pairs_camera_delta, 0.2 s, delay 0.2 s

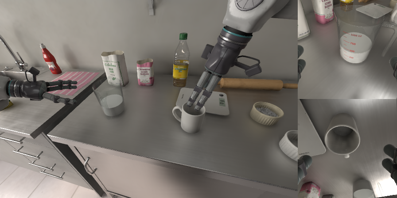R 159 -19 387, -15 70 70, -54 54 -65, 105, tips 0 -62 146, 12 60 147, -12 60 147. L -312 -27 521, 86 5 50, 41 52 -75, 126, tips 0 73 146, 12 -71 147, -12 -71 147. Camera 400, -7 -80 -60

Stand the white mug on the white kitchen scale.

R: position x=+1 y=+5 z=+4 grip=+1 thumb thumb_x=+0 thumb_y=+0 thumb_z=+0 index index_x=+0 index_y=+0 index_z=+0 middle middle_x=+0 middle_y=+0 middle_z=+0 | L: position x=+9 y=+2 z=+2 thumb thumb_x=+0 thumb_y=+0 thumb_z=+0 index index_x=+0 index_y=+0 index_z=+0 middle middle_x=+0 middle_y=+0 middle_z=+0
